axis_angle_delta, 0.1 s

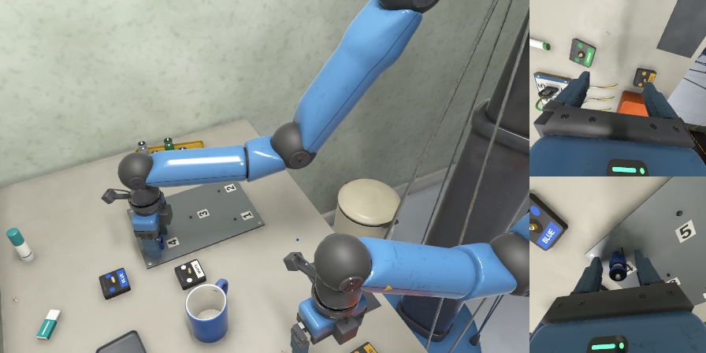R 476 -516 29, 0 0 -100, -78 -63 0, 58. L 457 -60 133, 0 0 -100, -95 32 0, 94. Base. Camera 779 92 834, -54 -49 -69, -67 75 0

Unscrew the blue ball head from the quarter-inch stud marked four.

right position: 0.0 0.0 0.0; rotation: 0.00 0.00 -1.00 20.5
left position: 0.0 0.0 0.0
base: 0.0 0.0 0.0
